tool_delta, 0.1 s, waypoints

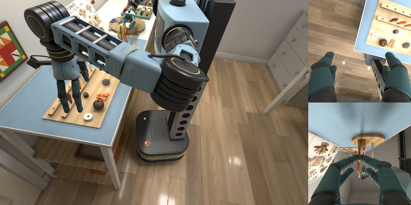R -153 575 1236, -13 40 -90, 99 0 -14, 0, tips 19 -8 130, 19 7 130, -19 23 131, -19 -23 131. L -212 395 368, 0 100 0, -11 0 99, 112, tips 19 66 131, 19 -66 131, -19 -66 131, -19 66 131. Base. Camera 1468, 6 75 65, 100 -8 0

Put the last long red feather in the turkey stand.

R499500517500500500500t500509496i500488495m500500500r500499500 L500500500500500500500 B500501500
